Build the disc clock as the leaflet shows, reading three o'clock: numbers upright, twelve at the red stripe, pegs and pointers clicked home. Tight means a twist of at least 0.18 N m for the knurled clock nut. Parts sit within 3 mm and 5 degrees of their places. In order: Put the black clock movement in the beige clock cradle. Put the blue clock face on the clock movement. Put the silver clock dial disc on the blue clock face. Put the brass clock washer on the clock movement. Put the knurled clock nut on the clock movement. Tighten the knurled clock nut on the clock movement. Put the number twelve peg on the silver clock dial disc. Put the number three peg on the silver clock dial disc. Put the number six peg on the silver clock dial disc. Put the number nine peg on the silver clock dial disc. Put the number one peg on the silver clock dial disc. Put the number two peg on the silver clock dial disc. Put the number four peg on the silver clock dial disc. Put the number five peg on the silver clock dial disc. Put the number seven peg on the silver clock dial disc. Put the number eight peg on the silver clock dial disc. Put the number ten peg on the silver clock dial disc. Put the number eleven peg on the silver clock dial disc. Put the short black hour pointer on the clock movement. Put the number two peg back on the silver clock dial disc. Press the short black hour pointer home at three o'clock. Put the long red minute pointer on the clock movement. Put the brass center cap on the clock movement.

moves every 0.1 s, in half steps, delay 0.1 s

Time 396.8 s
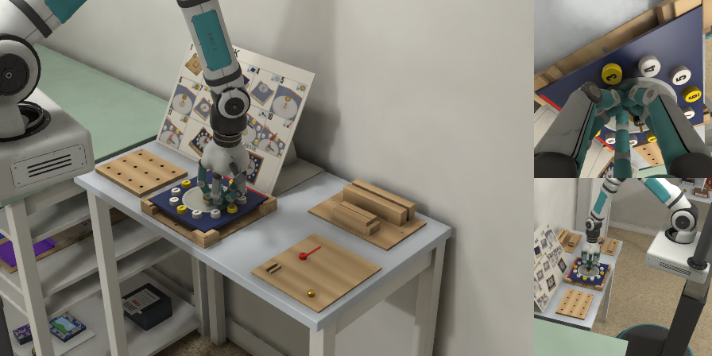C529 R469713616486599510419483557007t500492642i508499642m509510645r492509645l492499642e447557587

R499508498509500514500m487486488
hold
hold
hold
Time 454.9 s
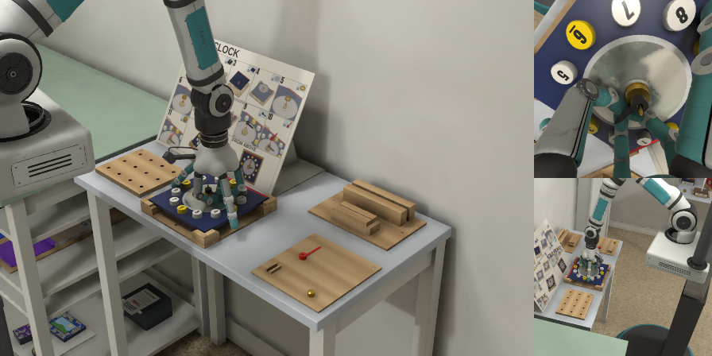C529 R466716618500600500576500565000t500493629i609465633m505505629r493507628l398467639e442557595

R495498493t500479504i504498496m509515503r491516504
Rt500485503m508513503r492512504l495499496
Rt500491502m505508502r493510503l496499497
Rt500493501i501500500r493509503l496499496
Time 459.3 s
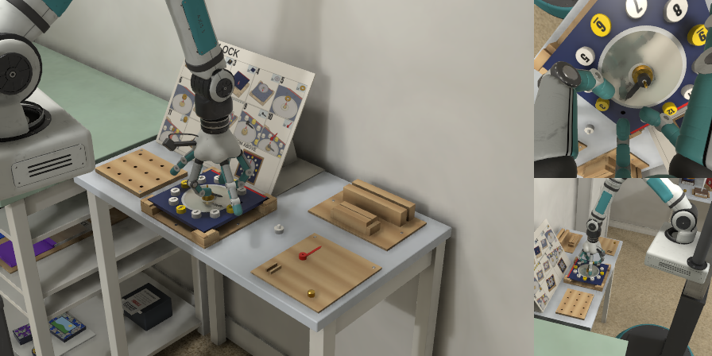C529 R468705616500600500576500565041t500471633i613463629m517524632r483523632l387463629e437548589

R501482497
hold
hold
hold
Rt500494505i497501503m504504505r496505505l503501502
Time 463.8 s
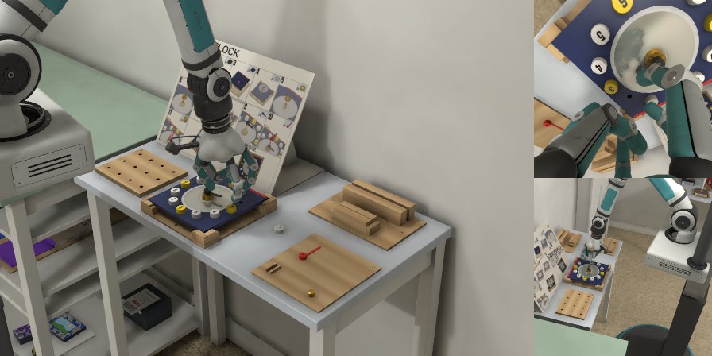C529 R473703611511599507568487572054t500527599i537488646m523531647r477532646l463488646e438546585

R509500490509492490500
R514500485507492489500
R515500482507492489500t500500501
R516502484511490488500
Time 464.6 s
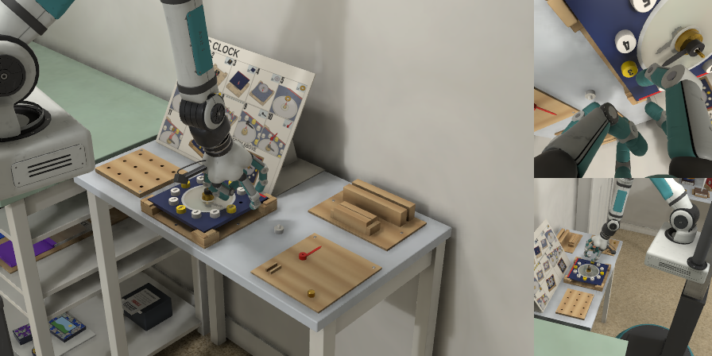C529 R483705604529589536548454575055t500528600i537488646m523531647r477532646l463488646e448549574

R540508463544492480500
R542510462542496481500
R546516462534502482500
R546524467524506485500
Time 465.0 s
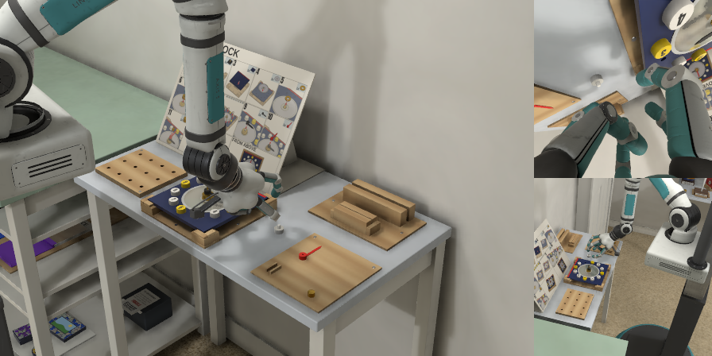C529 R492707597539569561537428558054t500528600i537488646m523531647r477532646l463488646e463562558

R537534485
R524536502
R510522505502500499500
R501506502
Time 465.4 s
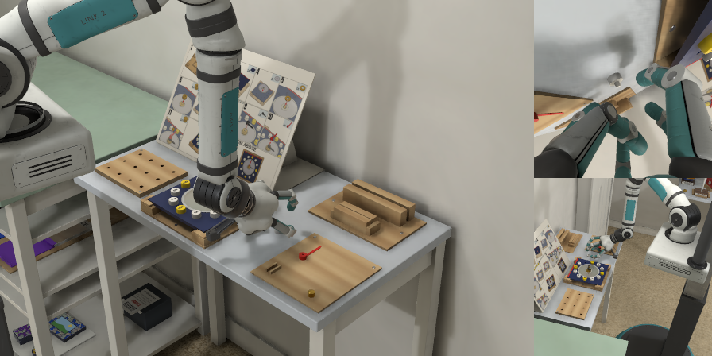C529 R498714596542564564536423553054t500528600i537488646m523531647r477532646l463488646e468572555

hold
R497498499
hold
Ri498500500m499498500r501498500l502500500
Ri494502502m496495502r504495502l506502502
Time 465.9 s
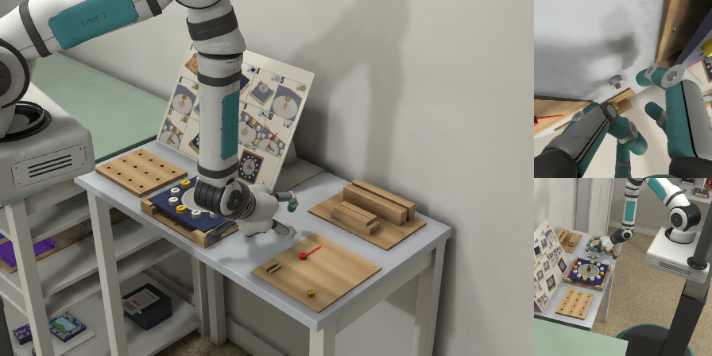C529 R498714596542564564536423553054t500528600i537488646m523531647r477532646l463488646e468572555

hold
Ri493502501m496495502r504495502l507502501
Ri491503499m496495501r504495501l509503499
Ri492503499m496495501r504495501l508503499
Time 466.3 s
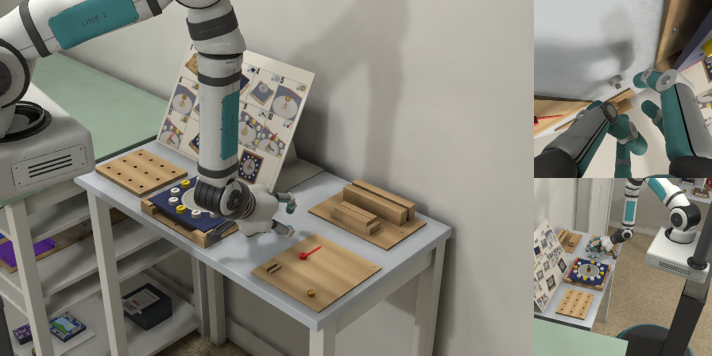C529 R498714596542564564536423553046t500528600i530490648m519526649r481527649l470490648e468572555

Ri494502499m495493500r504494500l506502499
Rm495492499r505492499
Ri499500499m494491497r506492497
Rr505493497
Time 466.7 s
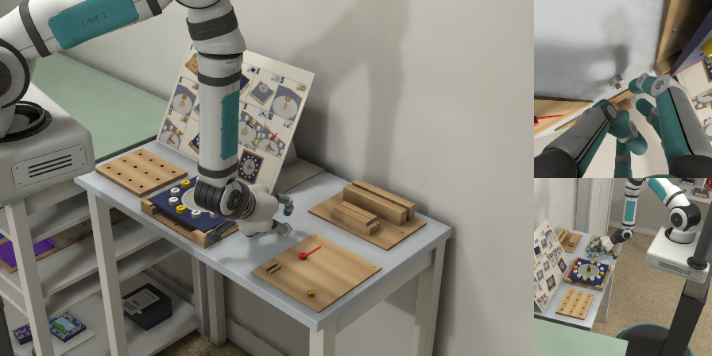C529 R498714596542564564536423553033t500528600i523493647m514518649r486519649l477493647e468572555

Rm497496498
hold
hold
hold
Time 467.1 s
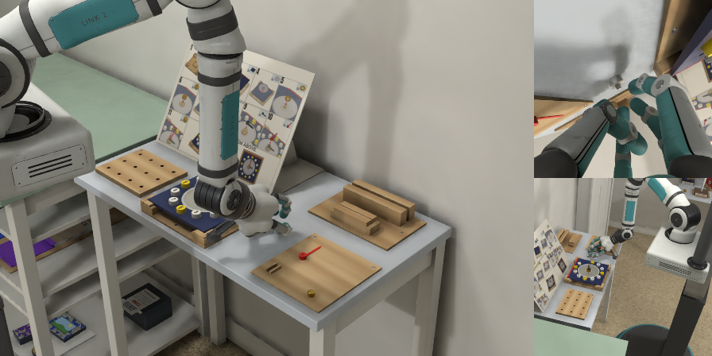C529 R498714596542564564536423553025t500528600i523492646m510514647r490514646l477493647e468572555

hold
hold
R498498501
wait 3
R500500500
R501506502t500500499
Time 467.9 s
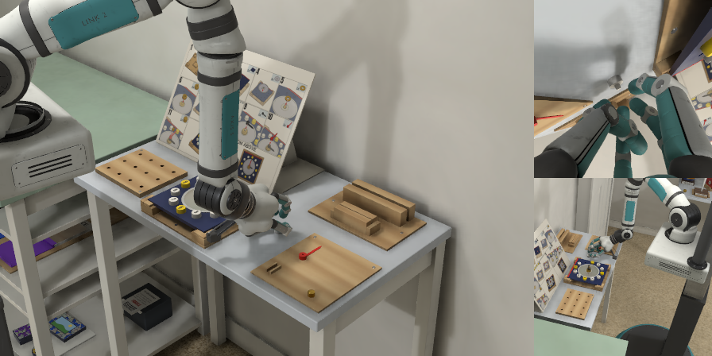C529 R498714596542564564536423553025t500528600i523492646m510513647r490514646l477493647e468572555

R502512506
R505516507
R505516507
R505514507t500500501
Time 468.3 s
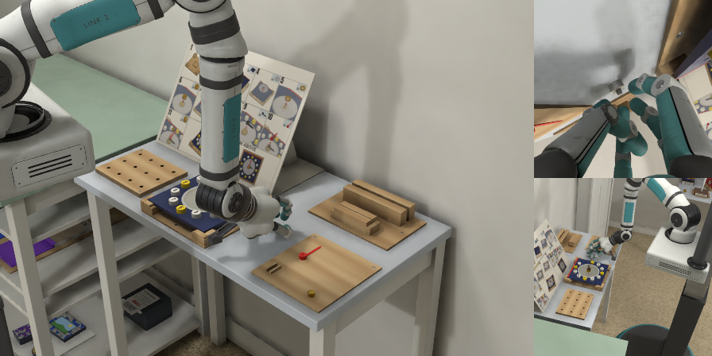C529 R499717598542564564536423553025t500528599i523492646m510513647r490514646l477493647e469576557

R502514506
R501508502
hold
Rl499498500
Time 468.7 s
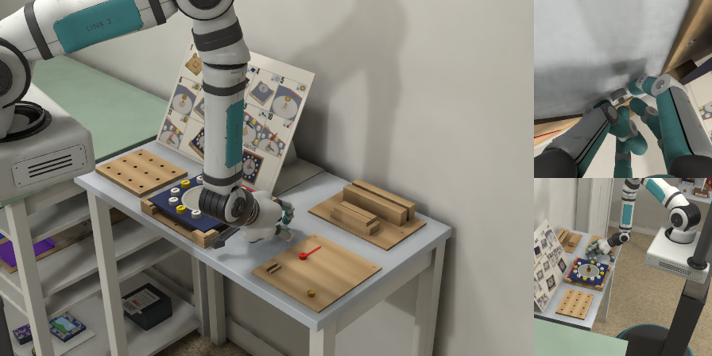C529 R500719599542564564536423553025t500528600i523493646m510513647r490514646l477493646e469578558

Rt500500499i500499501l499497500
Rl498496500
Ri500498501l498496500
Ri501497501l498495500
Rl498496501
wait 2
Ri494502500l506503500
hold
Rl505502500
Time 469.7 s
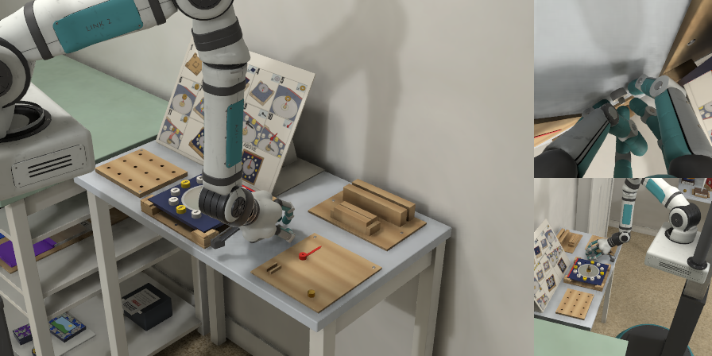C529 R500719599542564564536423553025t500528599i520494647m510513647r490514646l480493646e469578558

R500498500i497501500l503501500
Ri498500500
Rt500500501
Ri498501500
Ri497501500l503501500
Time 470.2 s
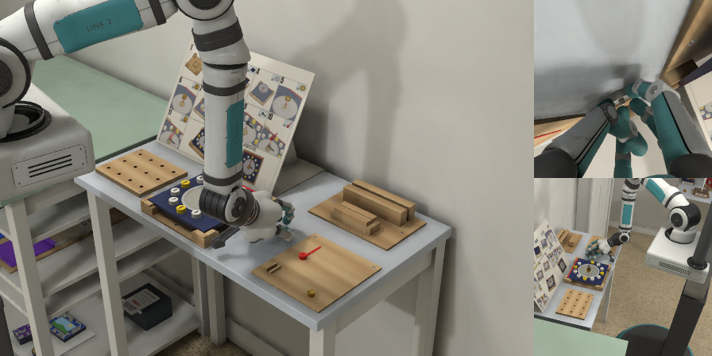C529 R500719599542564564536423553025t500528600i517495647m510513647r490514646l482494646e469578558

Ri496501500
Ri496501499l504502500
Ri495501499l505502499
hold
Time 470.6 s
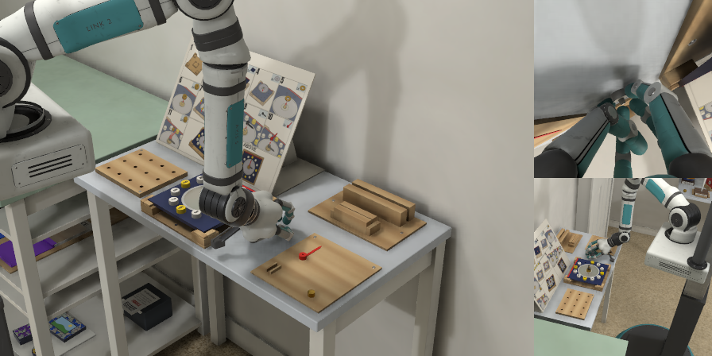C529 R500719599542564564536423553025t500528600i516495648m510513647r490514646l482495648e469577558

R497496499t500500499l505501499
R497484499
R499468498
R496452495
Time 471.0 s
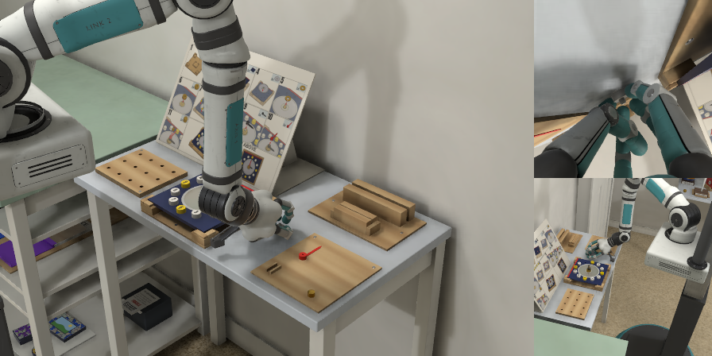C529 R500717599542564564536423553025t500528600i516496649m510513647r490514646l483496649e468574557

R492446490496500501500
R492458490478502510500
R492476490459506517500
R491488493450508520500
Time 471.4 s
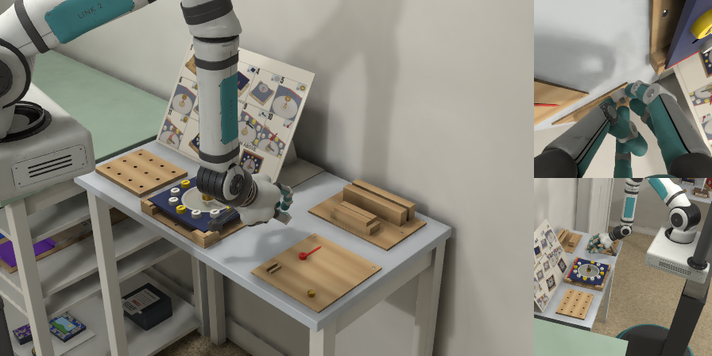C529 R499708597540573556540431561025t500528600i516496649m510513647r490514646l483496649e461560560

R492492494447510523500
R494494494446512528500
R494494494451514528500
R496496495460516525500
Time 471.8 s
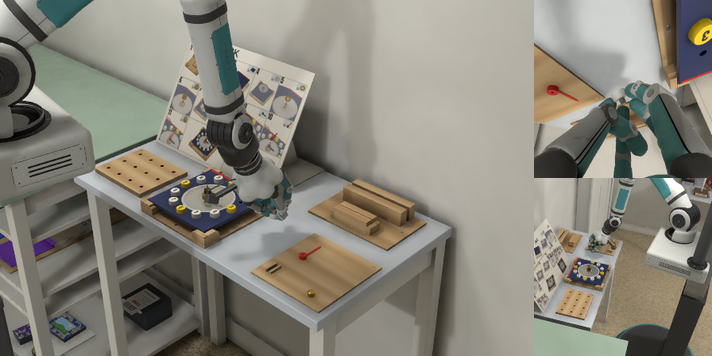C529 R497708594527594521554467577025t500528599i516496649m510513647r490514646l483496649e451551571

R497496497469516521500
R495498498476514521500
R497498497476516521500
R500500494472522529500
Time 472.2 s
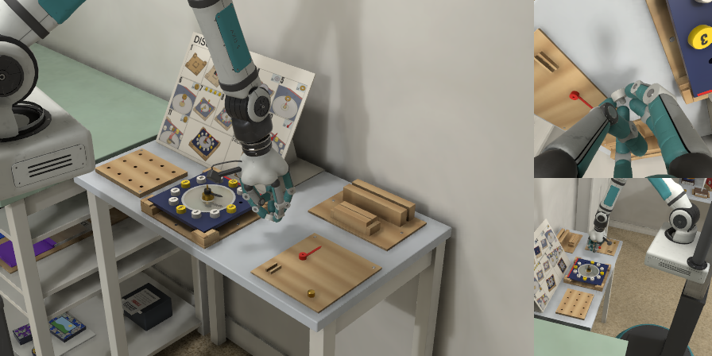C529 R496707593513599497566494575025t500528599i516496649m510513647r490514646l483496649e450553577

R500500494470528536500
R497500492472532542500
R497500491477534544500
R496502489482536545500
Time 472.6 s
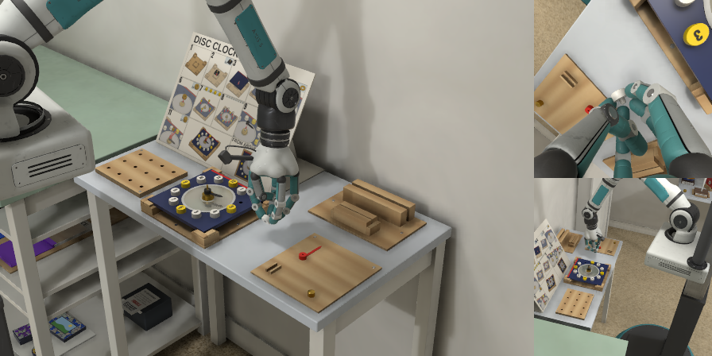C529 R495707591482596477577528557025t500528600i516496649m510513647r490514646l483496649e457564580

R495506485486534543500
R489512481490528538500
R488520479493520528500
R490532484497510516500
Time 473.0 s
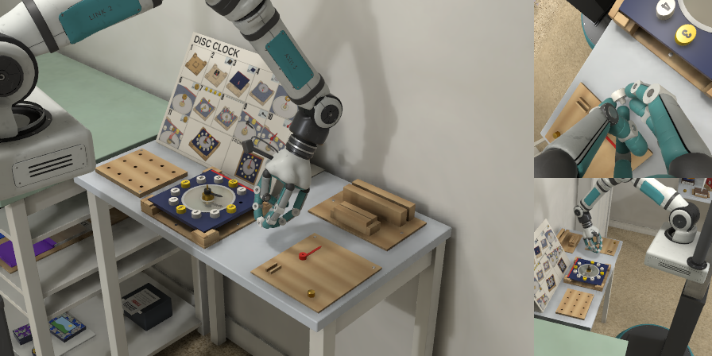C529 R492709588450583476576556535025t500528599i516496649m510513647r490514646l483496649e465580577

R494532489
R496518495
hold
hold
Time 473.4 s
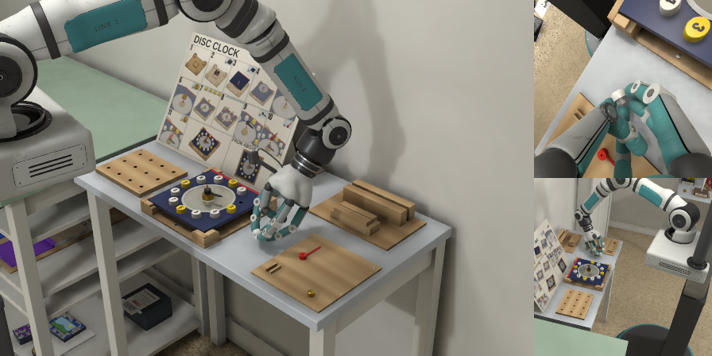C529 R491715587445580477574559532025t500528600i516496649m510513647r490514646l483496649e466585577

hold
R500502500
R498506501
R497506499
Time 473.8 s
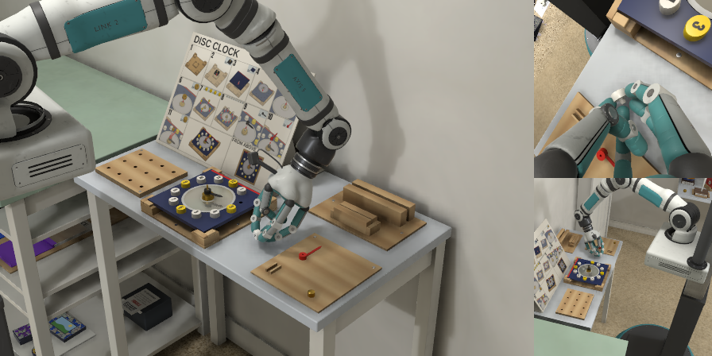C529 R491715587446581476574559532025t500528599i516496649m510513647r490514646l483496649e466585577

R499506498
R499508498
R497508499
R499508498
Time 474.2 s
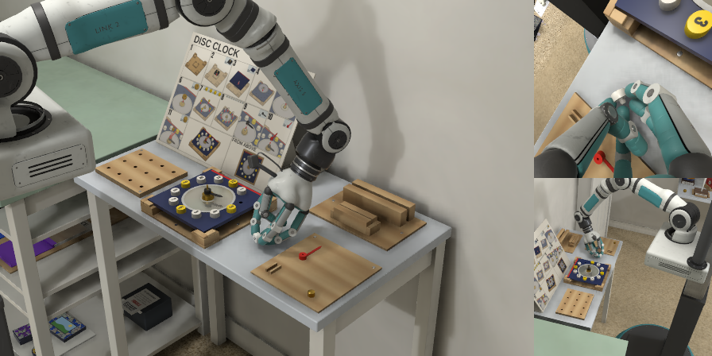C529 R491717587445580476574559532025t500528599i516496649m510513647r490514646l483496649e467587577

R499506498
R499504498
hold
hold
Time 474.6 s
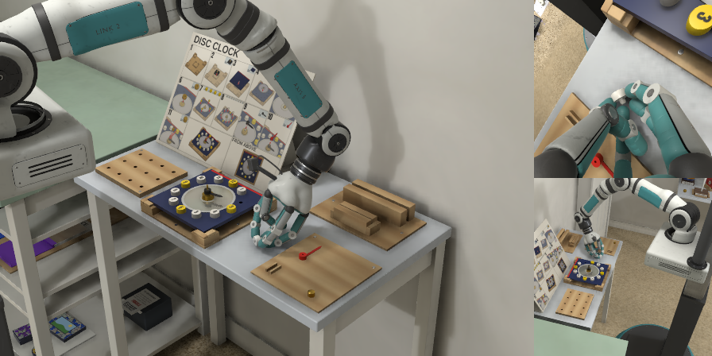C529 R491718587446581476574559532025t500528599i516496649m510513647r490514646l483496649e467588577

hold
Ri506498500l494498500
Rt500500501
Ri506498500l494498500
Ri506498499l494498499
Ri508498501l493498500
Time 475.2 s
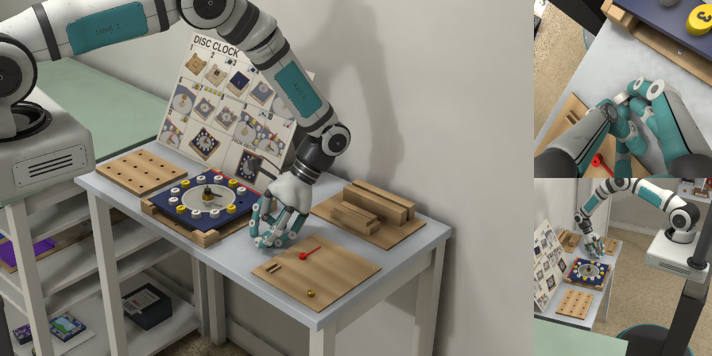C529 R491718587446581476574559532025t500528600i522494649m510513647r490514646l477494648e467588577

Ri509497502l491497501
Ri508497502l490497502
hold
Rt500500499i502499500
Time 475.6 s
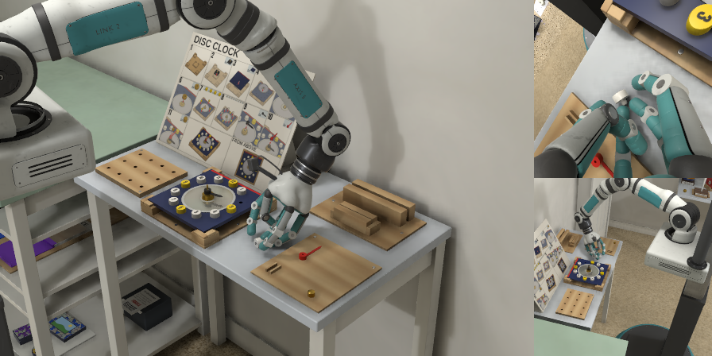C529 R491718587446581476574559532025t500528600i531491650m510513647r490514646l468491649e467588577

hold
hold
R503484501
R508470504t500500501
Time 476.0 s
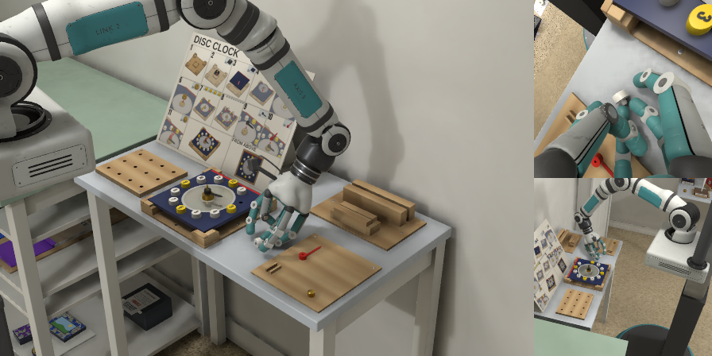C529 R492717587446581476574559532025t500528599i532490650m510513647r490514646l465490650e467587577

R510462503i501499499l499499499
R510462503i504498498l498498498
R510466503l497498498
R507470502i503499498l499499498
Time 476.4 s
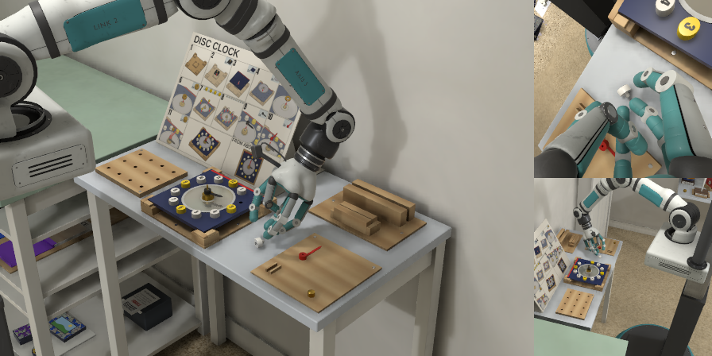C529 R494710588446581477574559532025t500528600i534489648m510513647r490514646l464489648e466583577

R503482501i501500498l499499499
hold
hold
hold
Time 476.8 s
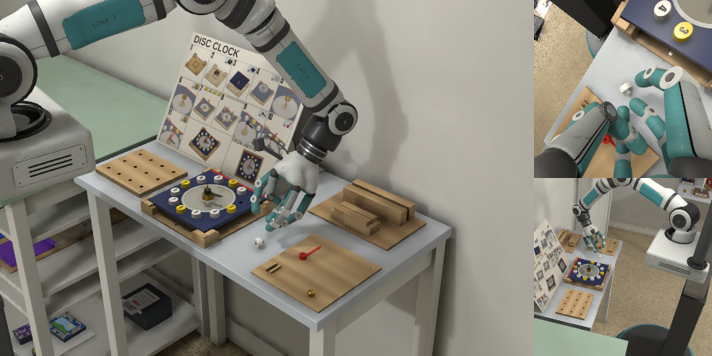C529 R495708588446581476574559532025t500528600i535489647m510513647r490514646l463488647e465581577

R494496496505498485500
R489494493510496473500
R485492493513494466500
R485496493518492460500
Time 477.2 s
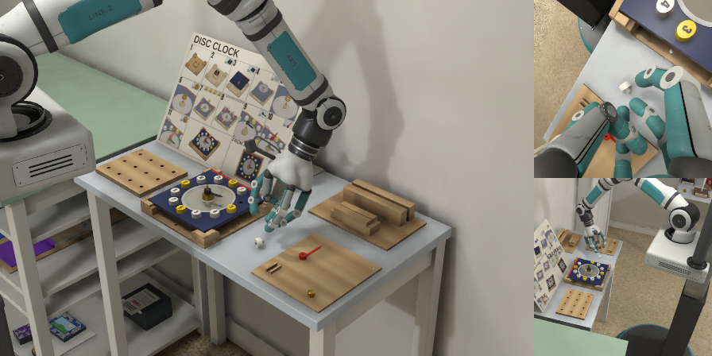C529 R493708588460590481582544538025t500528600i535489647m510513647r490514646l463488647e461570576

R487496492519492457500
R488496491519492457500
R489498493521492457500
R489498493521492458500
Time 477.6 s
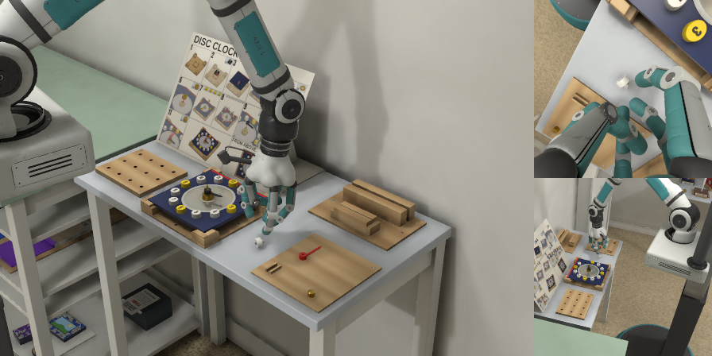C529 R492708587492599493588510547025t500528601i535489647m510513647r490514646l463488647e453555573

R488498491521494458500
R488498491521494458500
R487498494523496458500
R489498493523498458500
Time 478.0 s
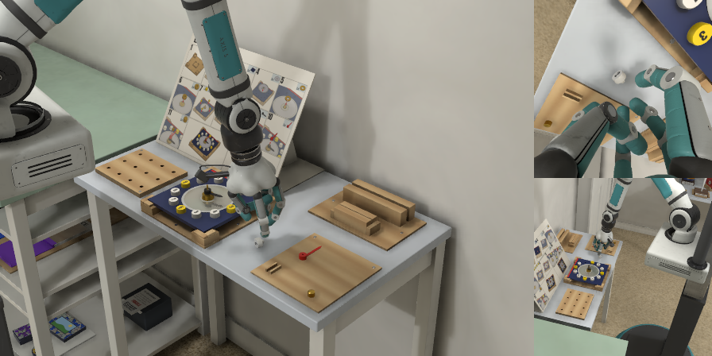C529 R490707586523597510583476549025t500528600i535489647m510513647r490514646l463488647e450549569

R488500491525498457500
R488500491526498459500
R488500491526500459500
R487502492526502459500
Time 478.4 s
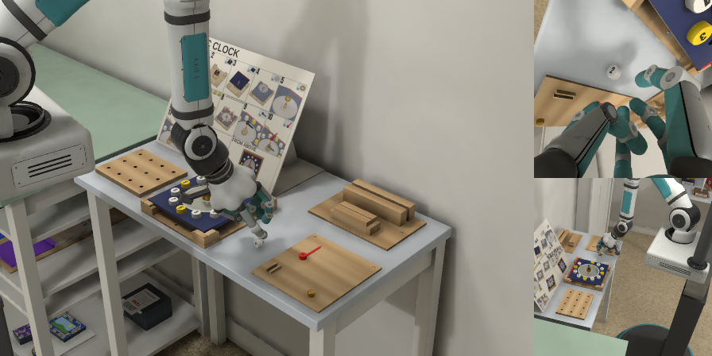C529 R488707585550582527571443542025t500528600i535489647m510513647r490514646l463488647e455554567

R484506491525504462500
R483512489523504469500
R492526494514502480500
R502536499
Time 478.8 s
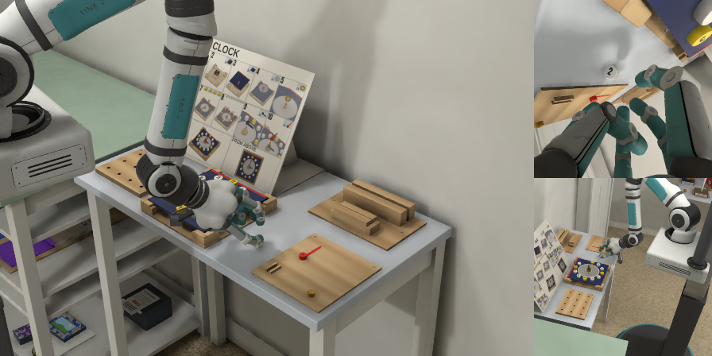C529 R486710583567565536557424531025t500528600i535489647m510513647r490514646l463488647e465570566

R505524502
R500508500
hold
R499498498
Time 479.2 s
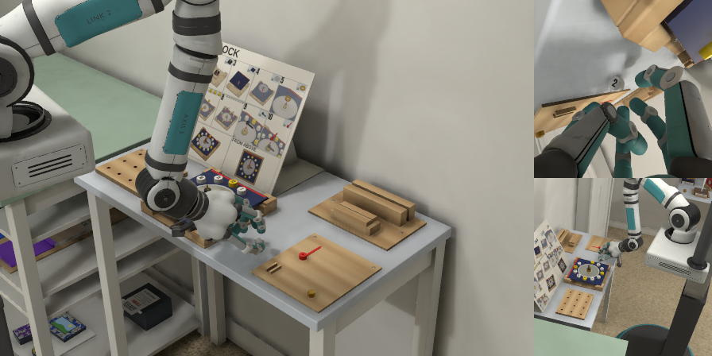C529 R486714584568564537556423531025t500528600i535489647m510513647r490514646l463488647e466574567

hold
hold
Ri494502501l507502501
hold
Ri493502500l507502500
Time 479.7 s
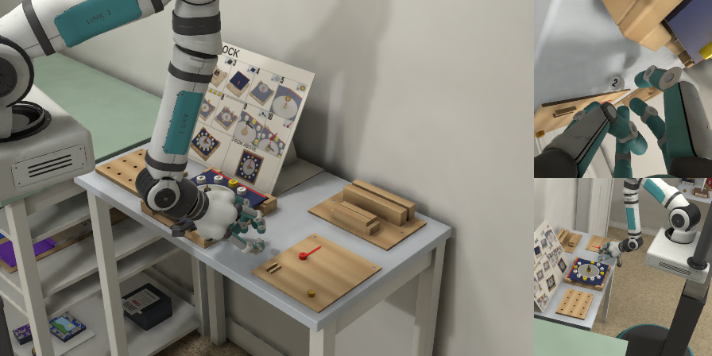C529 R487713584567564537556423531025t500528601i532490647m510513647r490514646l467489648e466574567

Ri492502499l509503499
hold
Rl506502499
hold
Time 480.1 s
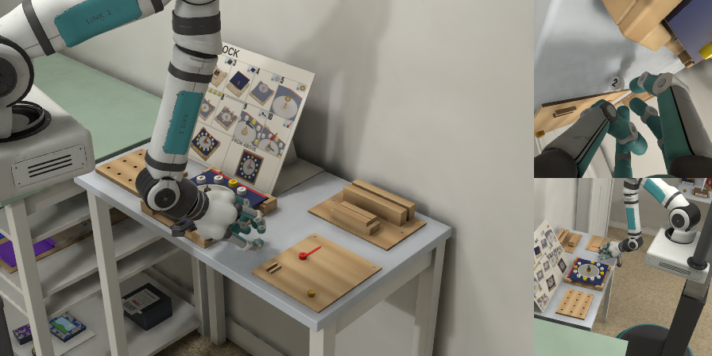C529 R487713584567564537556423531025t500528600i524492647m510513647r490514646l475492647e466574567

hold
Ri499500500
hold
hold
R503506501
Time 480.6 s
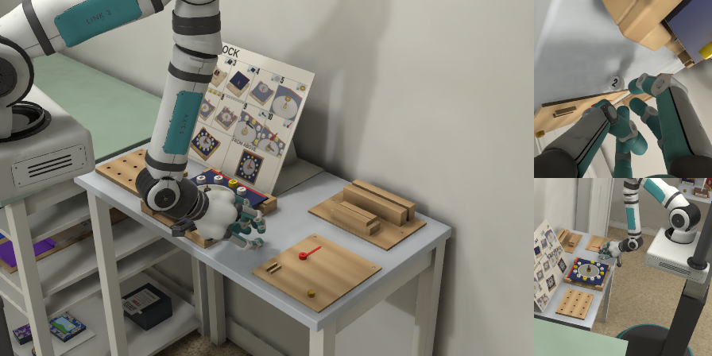C529 R487713584567564537556423531025t500528600i523492646m510513647r490514646l477492647e466574567

R505514502
R507516502
R507516502
R507514502
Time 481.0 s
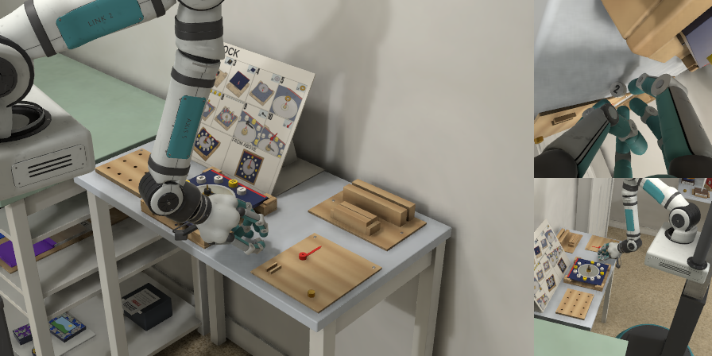C529 R488717584567564537556423531025t500528601i523492646m510513647r490514646l477492647e467578568

R505514502t500500499
R503508501
hold
hold
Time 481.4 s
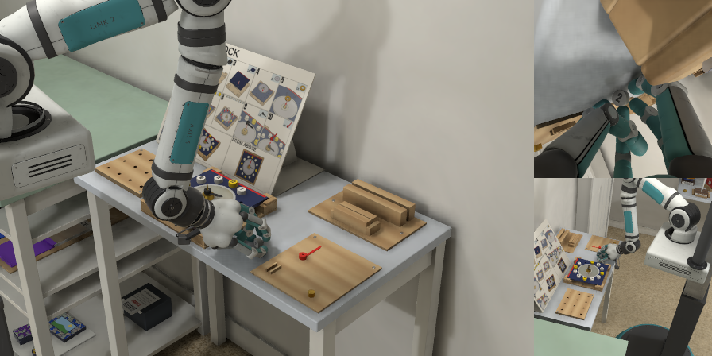C529 R489719585567564537556423531025t500528599i523492646m510513647r490514646l477492647e468580568

Ri494502500l506502500
hold
Ri493502499l507502499
Ri492503498l509503498
Ri491503497l509503497
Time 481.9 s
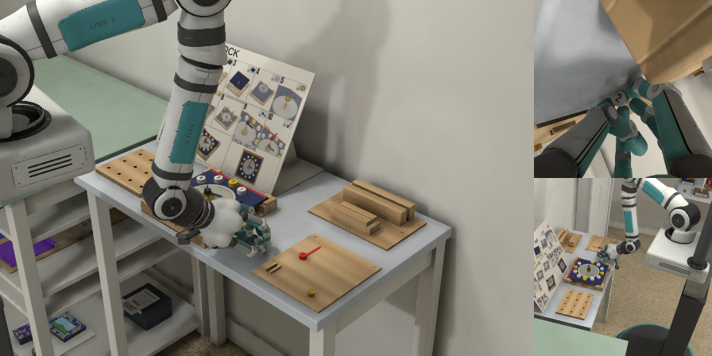C529 R489719585567564537556423531024t500528600i517494646m510513647r490514646l483495647e468580568

Ri492503498l509503497
Ri491502497l511502495
Ri490501496
hold
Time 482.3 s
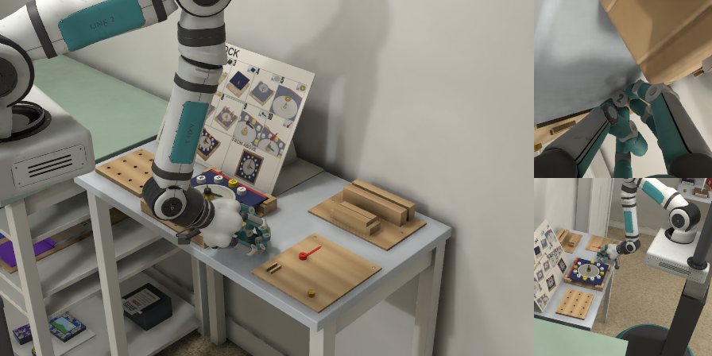C529 R489719585567564537556423531025t500528599i517496648m510513647r490514646l485497647e468580568

Ri489501495l509501496
hold
hold
R499484498
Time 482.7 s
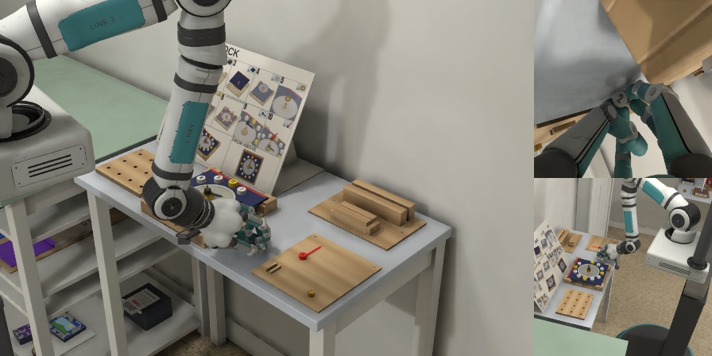C529 R489719585567564537556423531025t500528600i516496647m510513647r490514646l484497647e468580568

R499468498
R499454498499500503500
R502448499496500508500
R503462501486500522500
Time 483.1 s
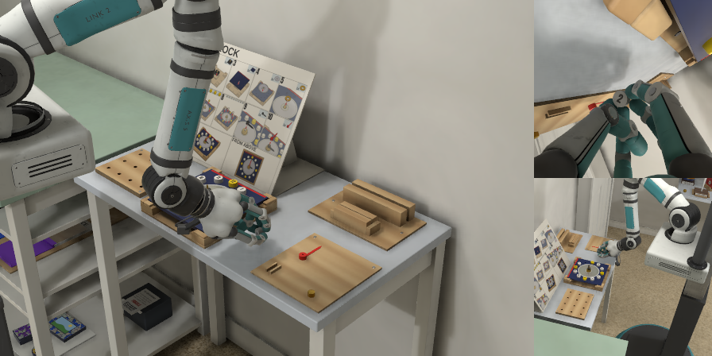C529 R489712585566565536557424531025t500528600i516496647m510513647r490514646l484497647e466573567

R503480501477502536500
R503488503473502544500
R505490502474504545500
R504494501476506547500
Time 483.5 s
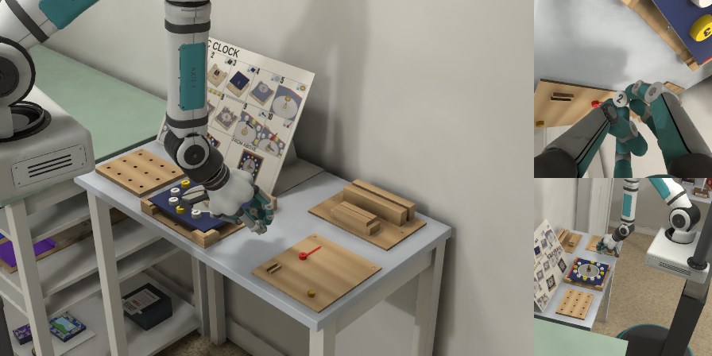C529 R490708585543588520577452542025t500528599i516496647m510513647r490514646l484497647e453552569

R504496501477508548500
R506500500478510550500
R507506502481510549500
R504518501485510541500
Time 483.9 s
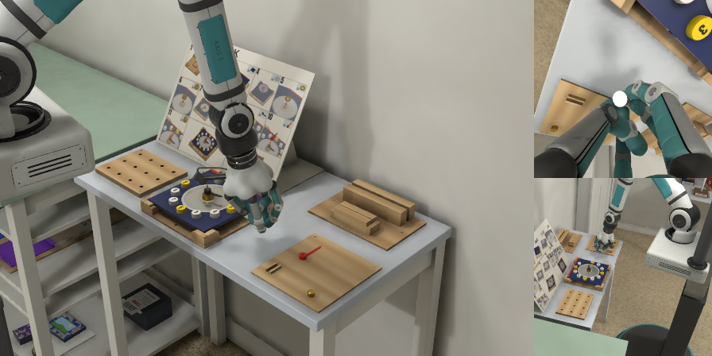C529 R490709585510599504591489541024t500528600i516496647m510513647r490514646l484497647e451551570

R501530497493506522500
R499534496498502507500
R497522497
R497506499
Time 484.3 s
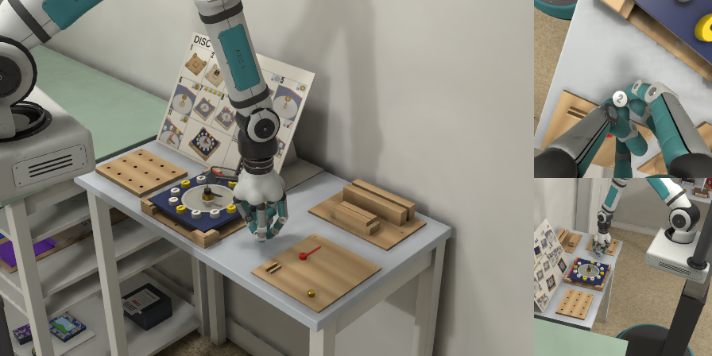C529 R490715585500600500592500539025t500528599i516496647m510513647r490514646l484497647e456557571

hold
hold
R497500497
R495504498
R495506498
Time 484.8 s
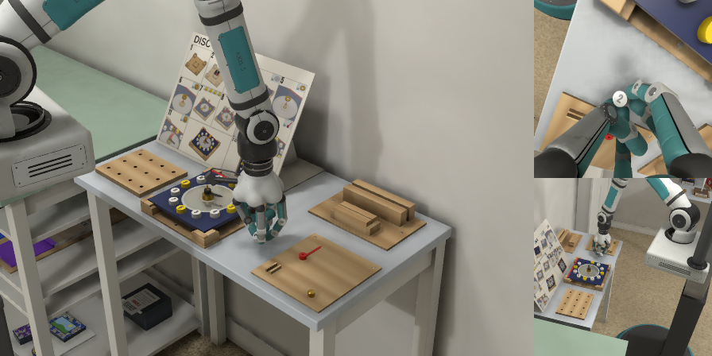C529 R490715585500600500592500539024t500528600i516496647m510513647r490514646l484497647e456557571

R497506499
R497508499
R497508499
R499508498
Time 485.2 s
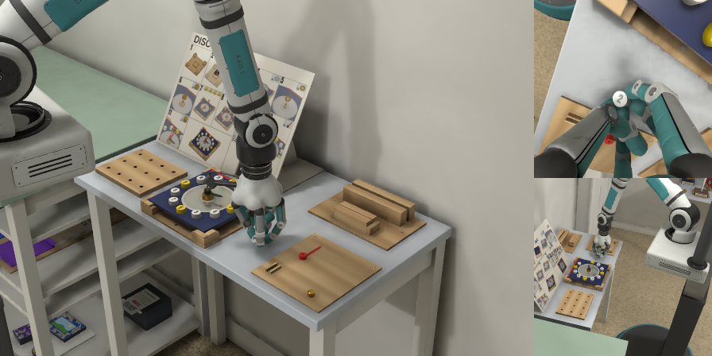C529 R489717585500600500592500539025t500528599i516496647m510513647r490514646l484497647e457559572

R499506498
hold
hold
hold
Ri506498500l494498500
